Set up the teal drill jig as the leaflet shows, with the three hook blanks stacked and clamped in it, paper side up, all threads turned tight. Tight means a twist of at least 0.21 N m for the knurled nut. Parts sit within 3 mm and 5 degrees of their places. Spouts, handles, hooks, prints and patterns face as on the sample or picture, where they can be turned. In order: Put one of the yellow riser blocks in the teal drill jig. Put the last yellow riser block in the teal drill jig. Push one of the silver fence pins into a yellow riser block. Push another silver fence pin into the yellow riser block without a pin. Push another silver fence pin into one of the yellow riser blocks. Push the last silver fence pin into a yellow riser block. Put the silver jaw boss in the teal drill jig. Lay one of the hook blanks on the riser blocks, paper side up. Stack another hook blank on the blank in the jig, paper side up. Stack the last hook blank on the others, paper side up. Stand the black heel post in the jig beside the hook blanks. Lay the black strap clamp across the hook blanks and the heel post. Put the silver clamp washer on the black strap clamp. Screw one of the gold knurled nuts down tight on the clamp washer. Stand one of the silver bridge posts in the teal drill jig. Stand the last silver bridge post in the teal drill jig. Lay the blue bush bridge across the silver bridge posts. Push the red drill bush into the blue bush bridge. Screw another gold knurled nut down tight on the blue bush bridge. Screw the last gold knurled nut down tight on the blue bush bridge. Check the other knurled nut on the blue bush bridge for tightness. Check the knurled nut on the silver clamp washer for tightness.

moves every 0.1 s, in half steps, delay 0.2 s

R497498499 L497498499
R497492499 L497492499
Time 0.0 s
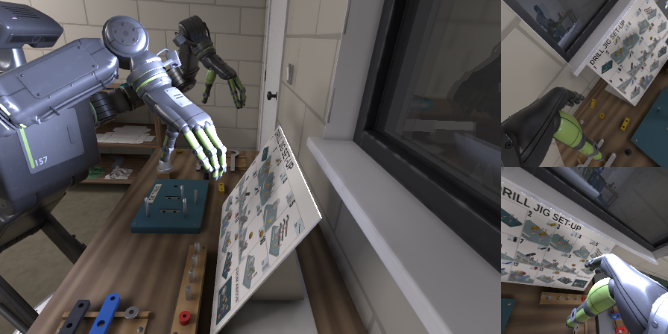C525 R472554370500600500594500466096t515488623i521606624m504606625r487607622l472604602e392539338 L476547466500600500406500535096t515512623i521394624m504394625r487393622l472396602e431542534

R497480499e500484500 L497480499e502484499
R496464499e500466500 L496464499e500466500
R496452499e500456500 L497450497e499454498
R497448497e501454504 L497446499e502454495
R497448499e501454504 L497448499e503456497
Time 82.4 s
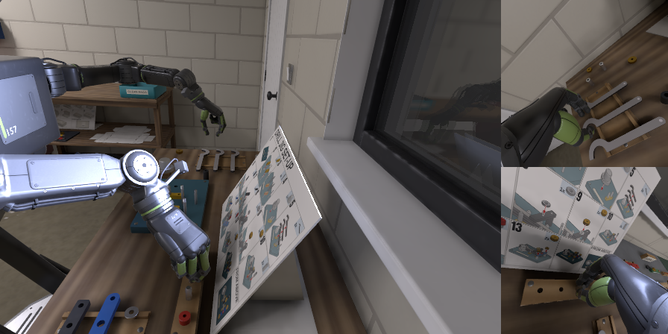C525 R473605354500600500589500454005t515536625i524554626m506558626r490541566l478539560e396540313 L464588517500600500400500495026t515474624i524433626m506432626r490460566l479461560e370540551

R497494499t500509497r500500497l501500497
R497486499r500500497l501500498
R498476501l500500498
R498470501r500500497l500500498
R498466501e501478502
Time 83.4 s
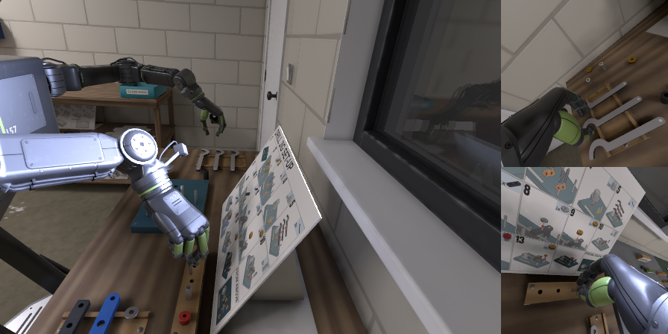C525 R471595358500600501587501451003t516538624i524554625m506557626r490541558l479540553e397535315 L464588517500600500400500495026t515474624i524433626m506432626r490460566l479461560e370540551

R473488551498536501500
R473490545498536501500t499510496i499497499m500493497r500501499l500501499
R474494541500536500500t499508497i499498499m500494497
R474496536500536500500
R472496537500536500500
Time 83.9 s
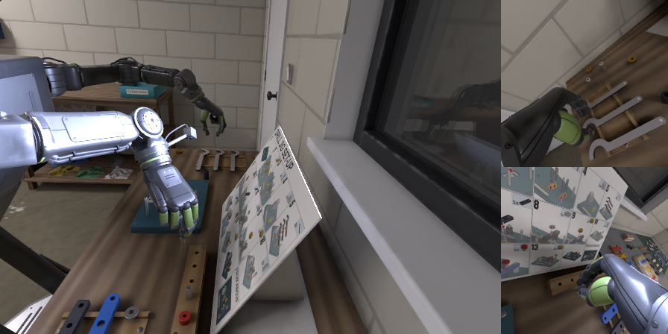C525 R465592371500600500570500428003t516538624i524554625m507557626r490542556l478542551e405533324 L464589517500600500400500495026t515474624i524433626m506432626r490460566l479461560e370540551

R473496539500536500500
R476498542500536500500e528490558
R476500546500536500500e526478563
R474500553500538500500e523474566
R471502563500538500500e522476577
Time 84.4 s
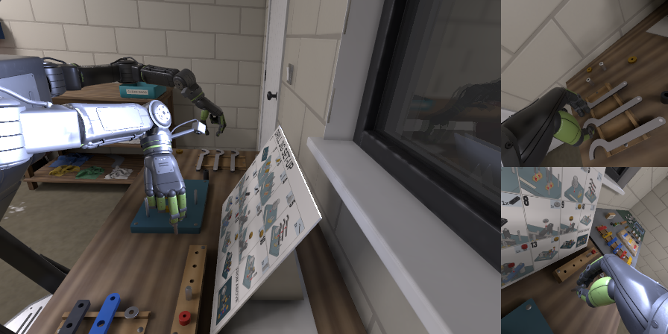C525 R458592384500600500539500408003t515538624i523554625m507557626r490543556l478542551e414531340 L464589517500600500400500495026t515474624i524433626m506432626r490460566l479461560e370540551

R473502575502534499500e520470590
R473506587500532500500t498509497m499493497e516472602
R475508589500526500500t499510497e510482604
R478508586500516500500t499511496i499497499m499492496e506500591
R485508567502508499500e504514566
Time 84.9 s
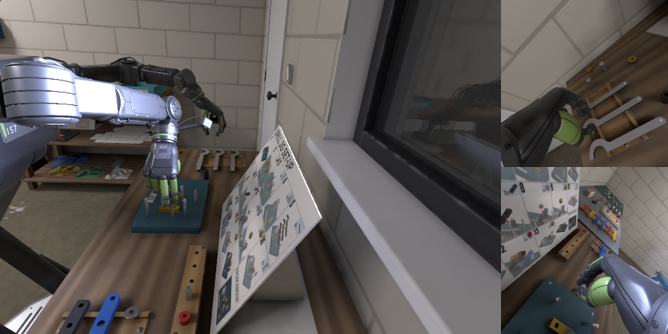C525 R451594405501600500509500400003t515538624i523554625m506557626r490543556l478542551e419525365 L464589517500600500400500495026t515474624i524433626m506432626r490460566l479461560e370540551

R488508546e501512546
R494506525t498507498i500498500m500493498
R495504510
R497502503m500493497
hold
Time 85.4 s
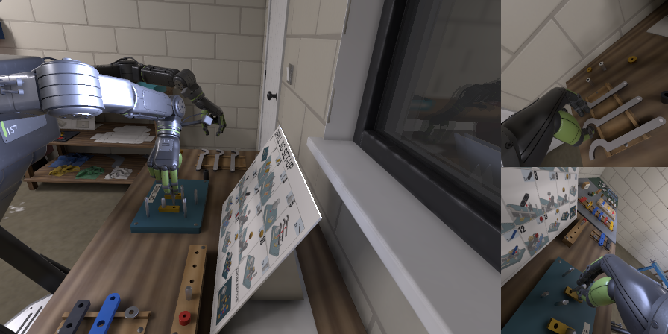C525 R449596417501600501505500400003t515538624i524554625m506557626r490543556l478542551e419527376 L464588517500600500400500495026t515474624i524433626m506432626r490460566l479461560e371540551

hold
hold
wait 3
R499498496498500501500
R501500496496500501500
R501502497495500504500
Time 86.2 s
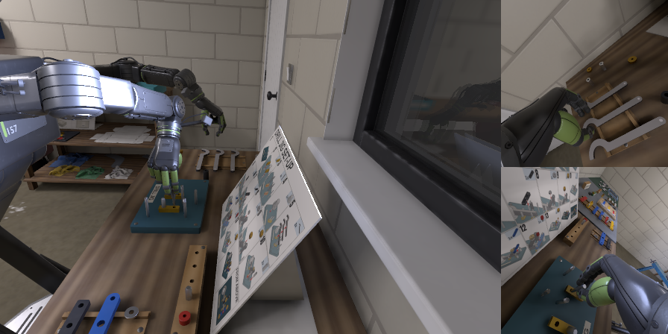C525 R449597417501600501505501400003t514537624i524554625m506557626r490543556l478542551e419527376 L464589517500600500400500495026t515474624i524433626m506432626r490460566l479461560e370540551

R499504498495500504500
R499504498
R499504496498500501500
R497504497
R497504499
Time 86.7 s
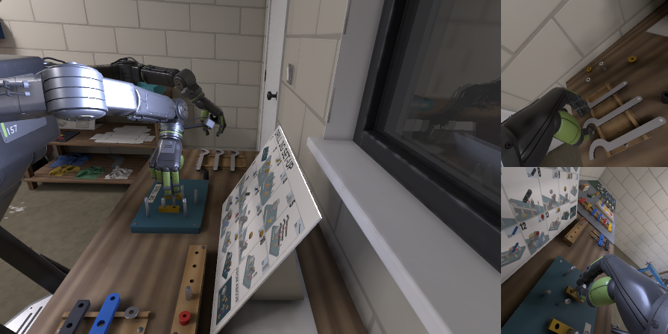C525 R450598417498600497505497400003t514537624i524554625m506557626r490543556l478542551e419528379 L464589517500600500400500495026t515474624i524433626m506432626r490460566l479461560e370540551

R497504499
hold
hold
hold
R497504497
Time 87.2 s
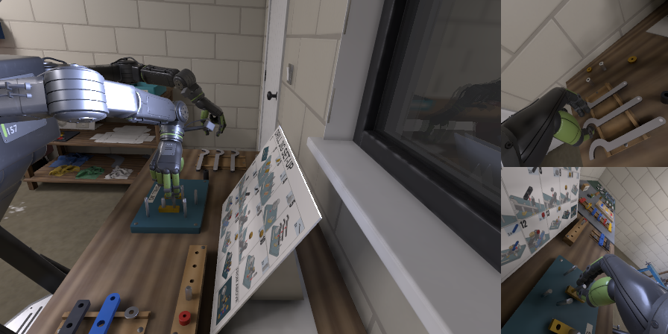C525 R449599417498600496505496400003t514537624i524554625m506557626r490543556l478542551e419529379 L464589517500600500400500495026t515474624i524433626m506432626r490460566l479461560e370540551

R497510499
R499516498
R499516498
R499512496
hold
R497502497t499509497
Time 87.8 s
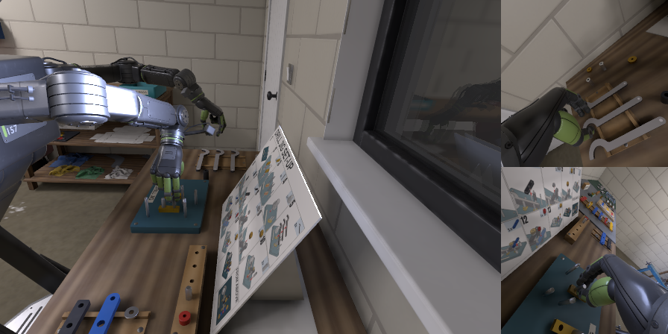C525 R450603417498600496505496400003t514537624i524553625m506557626r490543556l478542551e419531380 L464589517500600500400500495026t515474624i524433626m506432626r490460566l479461560e370540551

R497502499t499510496m500493496
Rt500511496i499498499m500492496
hold
Rt500508497m499493497
Rt500503499i500499500m500498499
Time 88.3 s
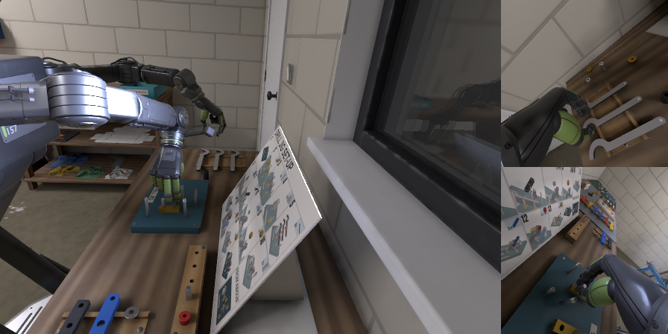C525 R450603417498600496505496400003t515538624i523554625m507557625r490543556l478542551e419532380 L464589517500600500400500495026t515474624i524433626m506432626r490460566l479461560e371540551

R497498497t500499500i500501500m500501500
Rt500497500i500503500m500503500
R499498498t500495500i500505500m500505500
R499492498t500494500i500509500m500505500r500499502l501498502
R497482499t500496500i500506500m500502500r500498506l500499503
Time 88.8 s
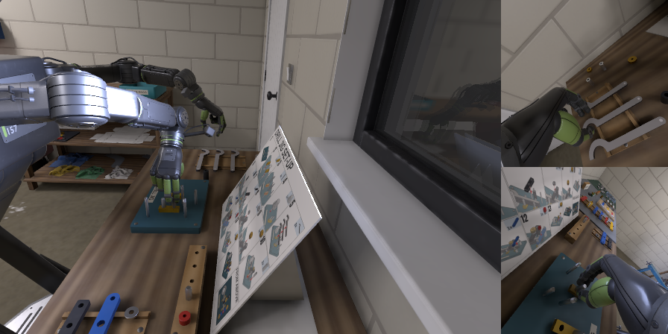C525 R449603417498600496505496400008t515535624i523556625m506560626r490543556l478542551e419532380 L464589517500600500400500495026t515474624i524433626m506432626r490460566l479461560e371540551

R497474497t500499500r500500505l500498505
R497472492502500499500r500500503
R498480482504500499500r500500502
R497492473505500496500r500500502l501500502
R499502477505500496500r500500502
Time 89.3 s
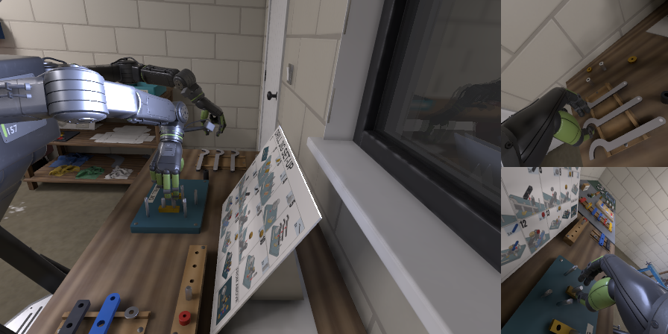C525 R449599416498600497505497400017t515531624i523563625m506563626r490541562l478539556e419528377 L464589517500600500400500495026t515474624i524433626m506432626r490460566l479461560e370540551

R498508488r500500502l501500502
R497512497
R498512501r500499501l500500501
R498516501r500499501l500500501
R497518499t501499501
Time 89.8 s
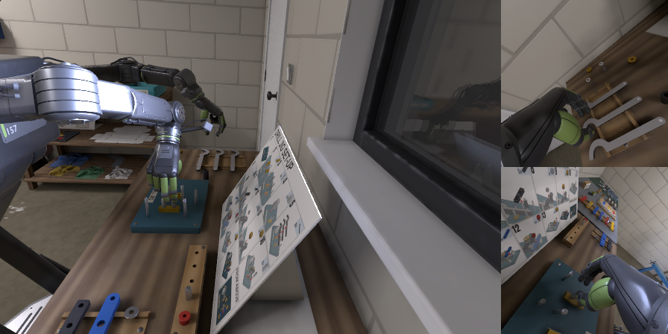C525 R450600413500600500505500400016t514532624i523563625m506563626r490541565l479539559e419528373 L464588517500600500400500495026t515474624i524433626m506432626r490460566l479461560e370540551

R497518497t501498501r500500501
R497516497
hold
hold
hold
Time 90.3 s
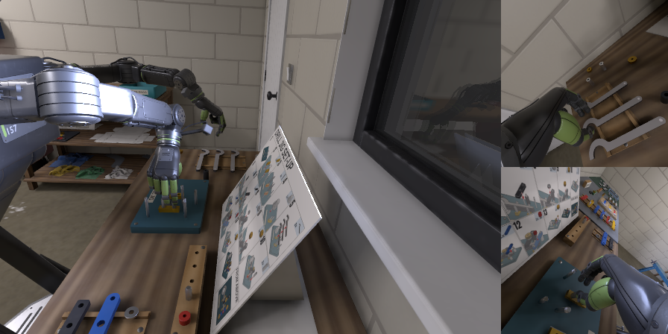C525 R450601414501600500505500400016t515532624i523563625m506563626r490540566l479539560e419529374 L464588517500600500400500495026t515474624i524433626m506432626r490460566l479461560e371540551

R499506496t501494501i500502500m500502500
R497496492
R500482477t501493501
R503470459
R510470429500494500500t500501500
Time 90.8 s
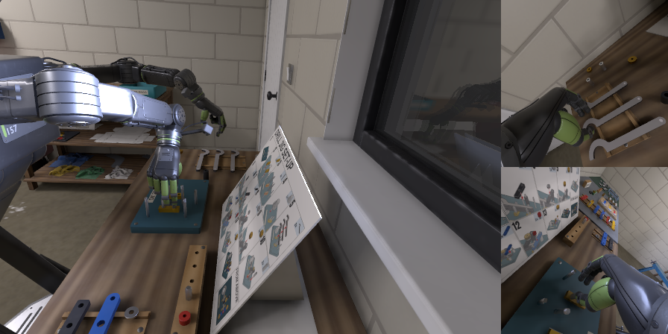C525 R450601413500600500505500400021t515528625i523564625m506564626r490540566l479539560e419529373 L464589517500600500400500495026t515474624i524433626m506432626r490460566l479461560e371540551

R515476406500486500500e488462426
R522482396500478500500e480454422
R525484399500472500500
R524488409500468500500t499501500
R524492422500464500500e477500427
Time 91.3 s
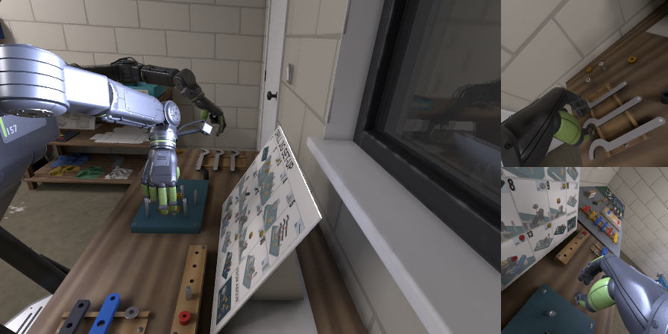C525 R455594388500600500520500402022t516528625i523565625m506565626r490540566l479539560e415519352 L464588517500600500400500495026t515474624i524433626m506432626r490460566l479461560e370540551

R524492435500464500500
R524494441500464500500
R522496448499464498500
R521498451499462498500
R522498452500462500500
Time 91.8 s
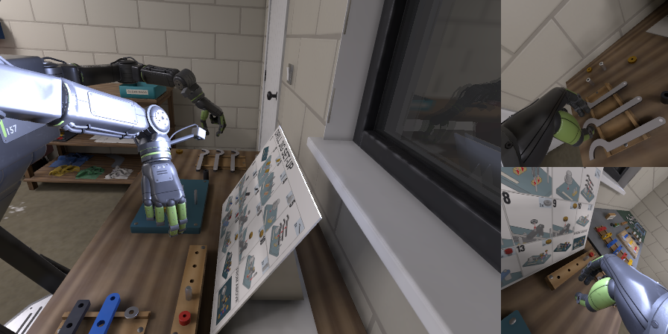C525 R461593372500600500549500413021t515529625i523565625m506565626r490540566l479539560e409518337 L464589517500600500400500495026t515474624i524433626m506432626r490460566l479461560e370540551

R522498452500464500500
R523500450500464500500
R522502448500464500500
R525506443501464497500
R526508438501466497500e465528453
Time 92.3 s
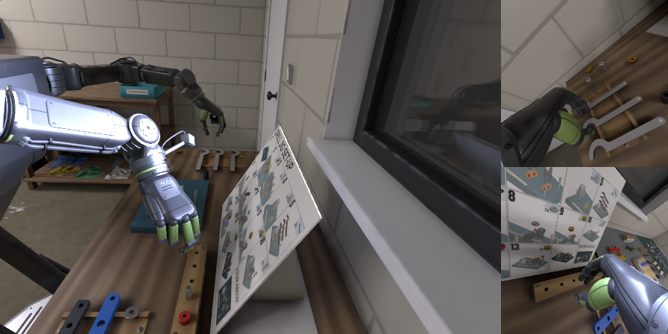C525 R468593359499600500576500435021t515529625i523565625m506565626r490540566l479539560e401519323 L464588517500600500400500495026t515474624i524433626m506432626r490460566l479461560e370540551

R520512440500474500500e472536461
R517512450500484500500e480532473
R511512469500492500500e491524486
R504508486e499512496
hold
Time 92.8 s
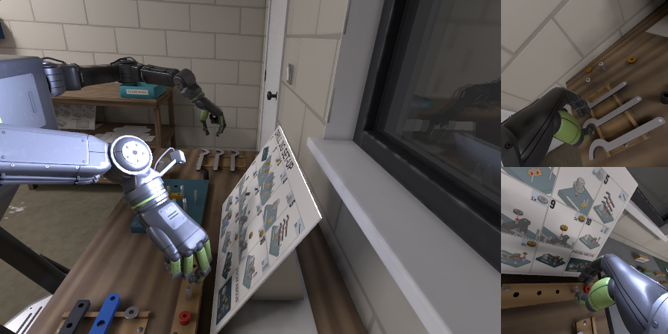C525 R474597345500600500589500454021t515529625i523565625m506565626r490540566l479539560e393526312 L464588517500600500400500495026t515474624i524433626m506432626r490460566l479461560e370540551

hold
hold
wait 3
R498500501
hold
R498498501
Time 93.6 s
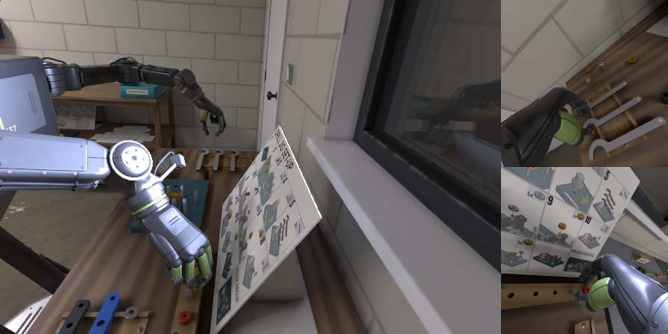C525 R474597344500600500589500455021t515529625i523565625m506565626r490540566l479539560e392527311 L464588517500600500400500495026t515474624i524433626m506432626r490460566l479461560e370540551

hold
hold
R498498501
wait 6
R496502499
R496508499
R496518499
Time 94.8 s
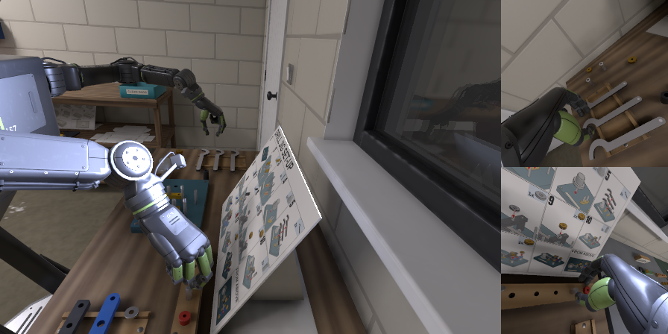C525 R474598344500600500589500455021t515529625i523565625m506565626r490540566l479539560e392528311 L464588517500600500400500495026t515474624i524433626m506432626r490460566l479461560e370540551

R496526499
R496528501
R496522501
R496514499
R497508499
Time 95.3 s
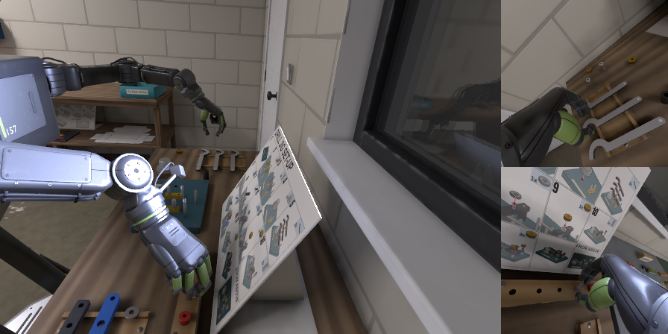C525 R474604345500600500589500455021t515529625i523565625m506565626r490540566l479539560e393530312 L464588517500600500400500495026t515474624i524433626m506432626r490460566l479461560e370540551

hold
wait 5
Rt500506500i500496501m500494500
hold
Rt500506500i500495500m500494500
Rt500506499i500493499m500494499
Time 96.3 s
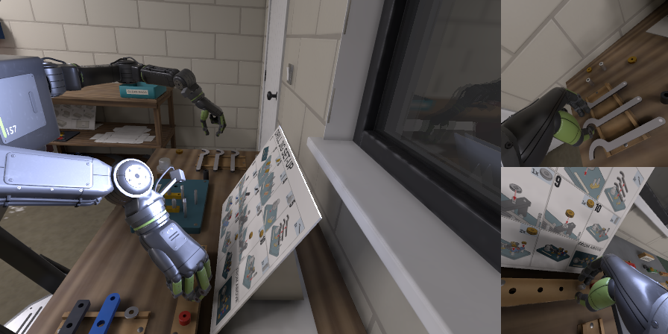C525 R474606344500600500589500455019t515530625i523564626m506563626r490540566l479539560e394531312 L464588517500600500400500495026t515474624i524433626m506432626r490460566l479461560e370540551

Rt500506500i500493500m500494500
Rt500501500i500494500m500499500
Rt500503499i500499499m500498499
Rt501508497i499498498m500496498r500500499l500500499
Rt501510496i499498498m500496497r500500497l501500497
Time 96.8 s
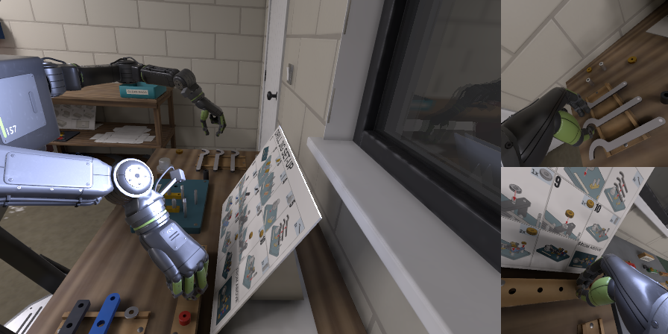C525 R474605344500600500589500455006t515535625i524555626m506556626r490540566l479539560e394531312 L464588517500600500400500495026t515474624i524433626m506432626r490460566l479461560e370540551

Rt501509497i499497499
R498494501t500507498i499496499m499495498r500500497l501501497
R498486501r500500497
R497476499r500500497l500500498
R497470499m500496498r500500497l500500498
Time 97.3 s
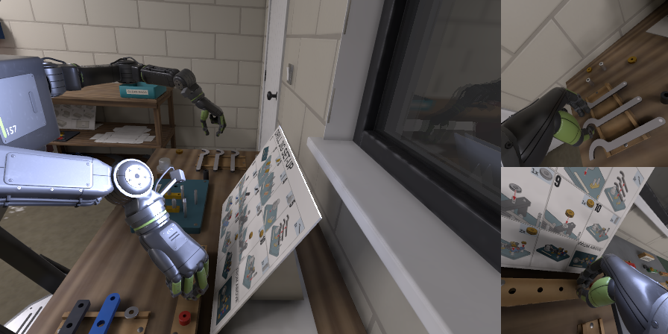C525 R474605344500600500589500455004t515537624i524556625m506557625r490540563l479540556e394531312 L464588517500600500400500495026t515474624i524433626m506432626r490460566l479461560e370540551

R498468501
R498464501r500501497l500501498
R489458510
R475450527500496500500
R464450548500488500500r499501499l500501499
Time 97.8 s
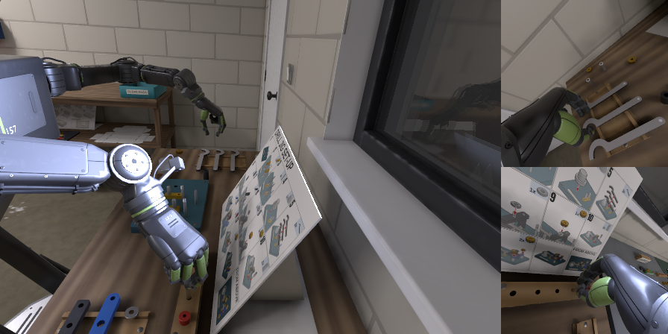C525 R474598345500600500589500455004t515537624i524556625m506556625r490541559l479540553e392528311 L464588517500600500400500495026t515474624i524433626m506432626r490460566l479461560e370540551

R451454567500478500500e491476499
R449464579500470500500e494474502
R451474580500466500500t501508497r500501499
R457480578500464500500
R462484574503464501500
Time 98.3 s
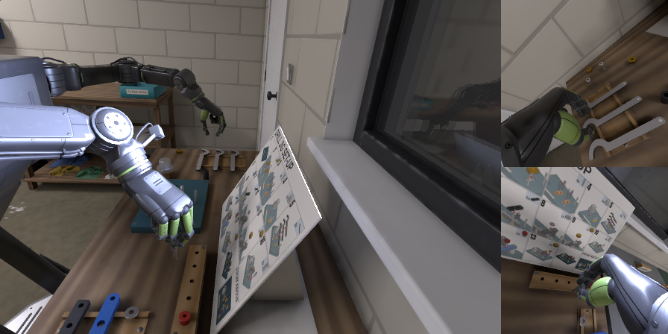C525 R464587359501600500595499468004t515537624i524556625m506556625r490542557l478542552e389522310 L464588517500600500400500495026t515474624i524433626m506432626r490460566l479461560e370540551

R464488574503464501500t500507498
R466492575500462500500
R472494573500462500500
R474496572500464500500e520488523
R476496572502464499500
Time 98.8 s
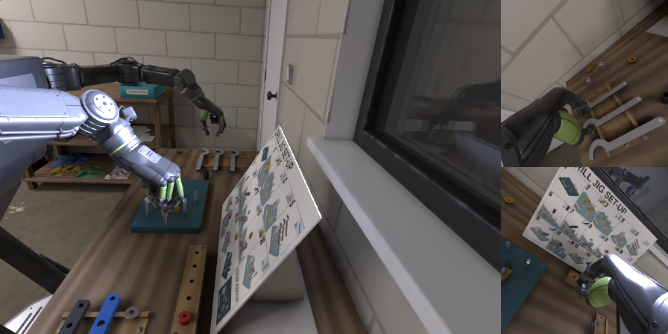C525 R453583381501600499600499506004t515537624i524556626m506556625r490543556l478542552e393520314 L464588517500600500400500495026t515474624i524433626m506432626r490460566l479461560e370540551

R480498570503464501500
R482500572501464502500
R484502571500464500500
R487506574502464499500
R489510573502464499500e532498544
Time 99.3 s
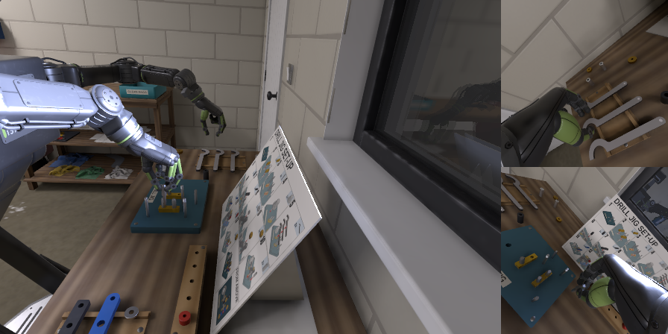C525 R448583399500600500594500535004t515537624i524556626m506556625r490543556l478542552e398518320 L464588517500600500400500495026t515474624i524433626m506432626r490460566l479461560e370540551

R492512577502464499500
R496516582502464499500
R500526580500468500500
R502534575500474500500
R505536558502484499500t500509497i499495498
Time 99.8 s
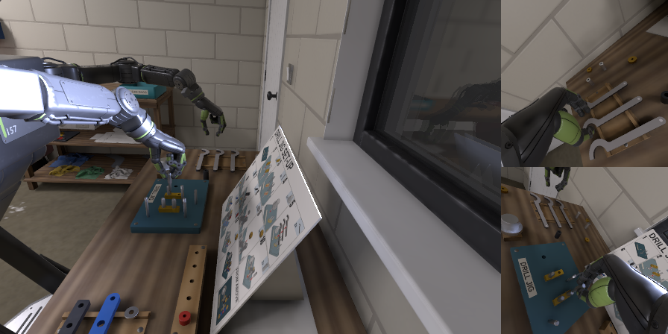C525 R447587423500600500574500567004t515537624i524556626m506556625r490543556l478542552e410520337 L464588517500600500400500495026t515474624i524433626m506432626r490460566l479461560e370540551

R503534535t500510497l500500499
R500524513501498497500t500511497m500495498
R498514501t500507498i499497499m500496499
R497506499m500496498
hold
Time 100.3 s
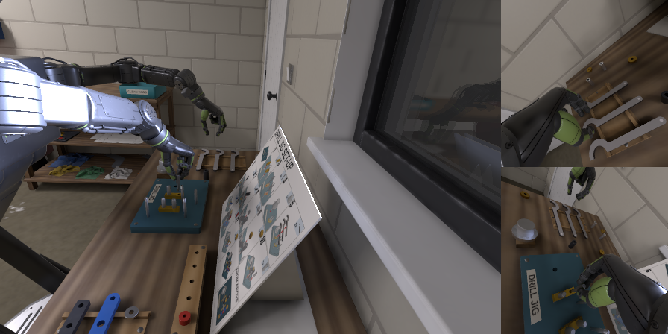C525 R448596434500600500567500574003t515538624i524555625m506556625r490543556l478542551e414525345 L464589517500600500400500495026t515474624i524433626m506432626r490460566l479461560e370540551

hold
hold
hold
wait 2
R498498494
hold
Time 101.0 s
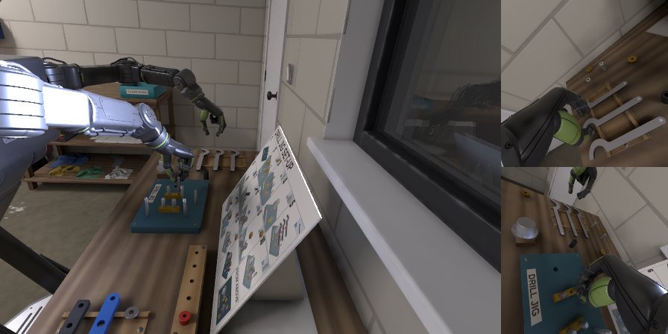C525 R448597434501600500567499574004t515537624i523556625m506556625r490543556l478542551e415525345 L464589517500600500400500495026t515474624i524433626m506432626r490460566l479461560e370540551

hold
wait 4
R499498498503500501500
R499500498
R499504496503500501500
R497506497
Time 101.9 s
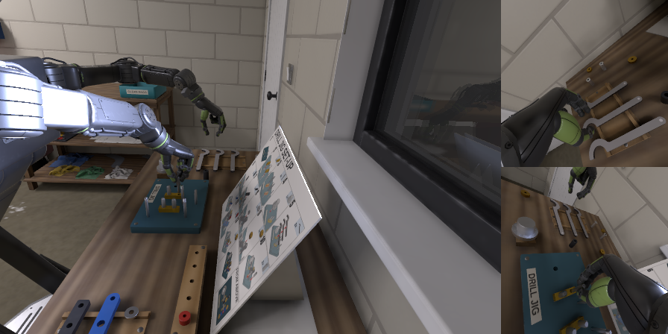C525 R448597434500600501567499574004t515537624i523556625m506556625r490543556l478542551e414526344 L464589517500600500400500495026t515474624i524433626m506432626r490460566l479461560e370540551

R497506497502502499500
R497504499
R497504499
R499504498
hold
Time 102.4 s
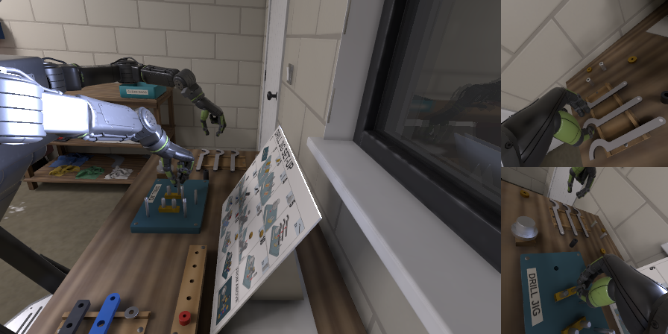C525 R448599434500600502567498574004t515537624i523556625m506556625r490543556l478542551e415527344 L464589517500600500400500495026t515474624i524433626m506432626r490460566l479461560e370540551

hold
hold
R497502497
R497510497
R497514499
R497516499
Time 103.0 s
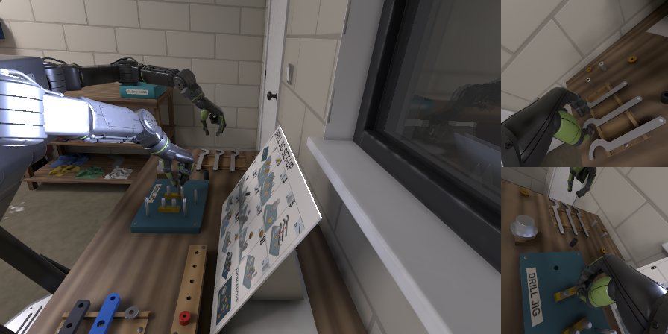C525 R448600434500600502567498574004t515537624i523556625m506556625r490543556l478542551e415528344 L464589517500600500400500495026t515474624i524433626m506432626r490460566l479461560e370540551

R497510499
R497506499
hold
Rt501509497i499495498m500495498
Rt501510497i499494498
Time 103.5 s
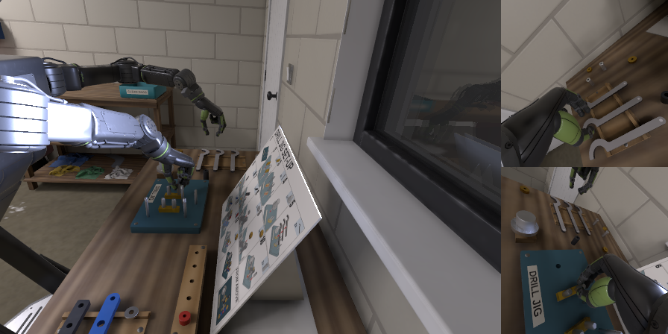C525 R448603434500600502567498574004t515537624i523556625m506556625r490543556l478542551e415530344 L464588517500600500400500495026t515474624i524433626m506432626r490460566l479461560e370540551

hold
Rt501508498i499496499m500496499
R497500497t500503499i500499499m500499499
R497498497t500499500i500501500m500501500
Rt500497500i500503500m500503500
R497496497t500495500i500505500m500505500
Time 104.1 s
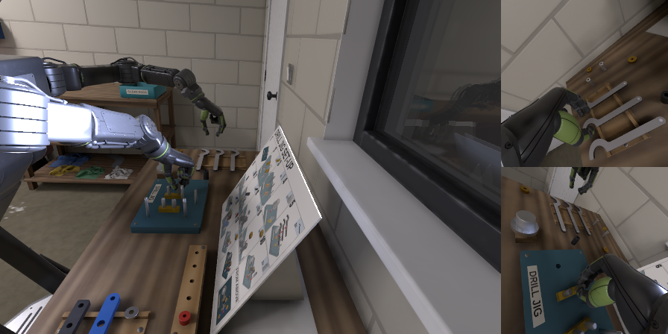C525 R448603434500600502567498574005t515537624i524556625m507556625r490543556l478542551e415530344 L464589517500600500400500495026t515474624i524433626m506432626r490460566l479461560e370540551

R497490497t500495500i500506500m500506500r500499502l501498504
R499482498t500497500i500504500m500504500r500498506l500499503
R501474502m500501500r500500505l501498506e499476509
R504472505r500500503l500499503e499476511
R508480512498498501500r500500502l500500503e505488520
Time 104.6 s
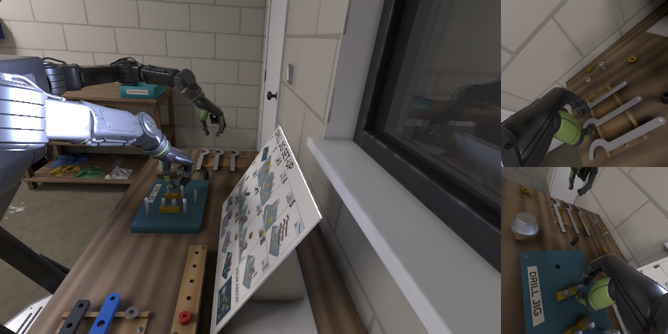C525 R448601434500600502568498574017t515531624i524563625m507563625r490541560l478540554e415529344 L464589517500600500400500495026t515474624i524433626m506432626r490460566l479461560e370540551

R512492517496498501500r500500502l500500502
R511504513r500500502l501499502
R504510505r500500502l501500501
R499512498499500498500l501500501
R496512493r500499501
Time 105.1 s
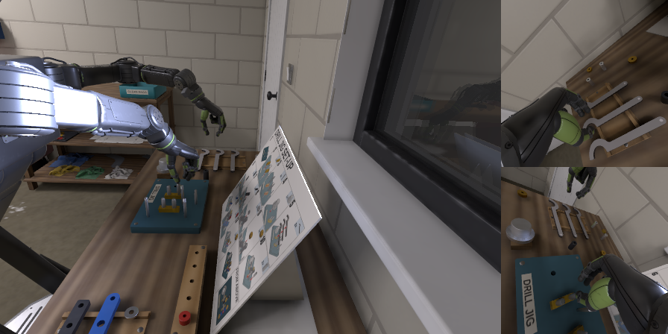C525 R451599438499600500567500574016t515531624i524563625m507562625r490541564l479539559e416526349 L464589517500600500400500495026t515474624i524433626m506432626r490460566l479461560e370540551

R496516493r500499501
R496518493
R498520494t500498501
R499518496
hold
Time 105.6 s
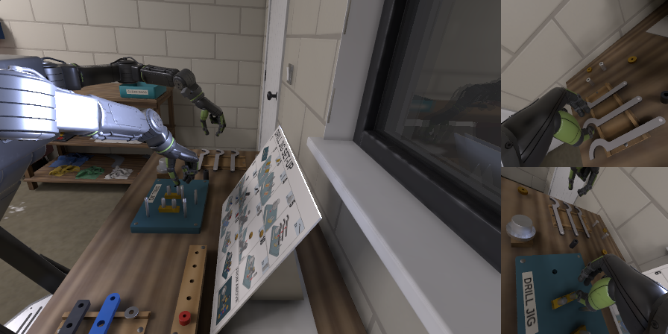C525 R450601437500600500567500574016t515532624i524563625m507562625r490540566l479539559e416528349 L464588517500600500400500495026t515474624i524433626m506432626r490460566l479461560e371540551

hold
R498518494t500498501
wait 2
R498510494t500484500i500512500m500512500
R496500495t500475499i500517500m500518500
R492480503t501473499
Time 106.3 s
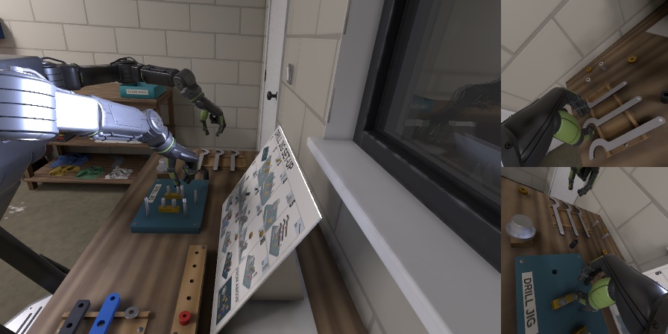C525 R450601437500600500567500574017t515531624i524563625m507563625r490540566l479539559e416528349 L464588517500600500400500495026t515474624i524433626m506432626r490460566l479461560e371540551

R486456515t500491500
R470454542t500503500
R455464566
R447478581t500504500
R447486586
